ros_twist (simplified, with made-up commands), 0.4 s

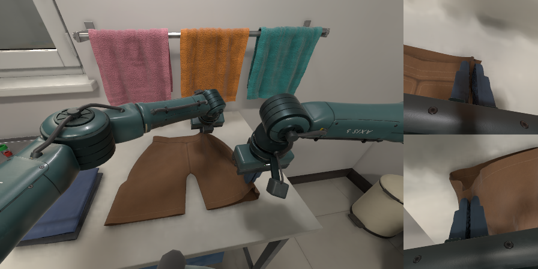R 354 -176 857, 20 0 -98, -1 100 -1, 2. L 629 -101 826, 57 2 -82, 2 -100 -1, 7. Base. Camera 115 -14 1193, 79 -12 -60, -15 -99 0

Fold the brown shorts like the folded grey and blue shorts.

right_twist: {linear: {x: 0.000, y: 0.077, z: 0.105}, angular: {x: 0.00, y: 0.00, z: 0.00}}
right_gripper: {position: 0.002}
left_twist: {linear: {x: 0.000, y: 0.039, z: 0.050}, angular: {x: 0.00, y: 0.00, z: 0.00}}
left_gripper: {position: 0.007}
cmd_vel: {linear: {x: 0.000, y: 0.000}, angular: {z: 0.000}}
